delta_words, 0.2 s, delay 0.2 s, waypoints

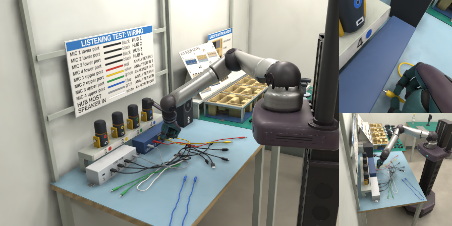R -56 702 1484, -35 93 -9, 47 26 84, 0, tips 18 37 106, 19 54 108, 6 45 63, -10 43 55, -22 42 51. Base. Camera 729, -2 35 94, 100 4 0

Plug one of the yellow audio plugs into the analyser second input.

R left 4 away 2 tipnear 1 cw 1t502514492i504484488m500500500r500500500l501499501 B500500500
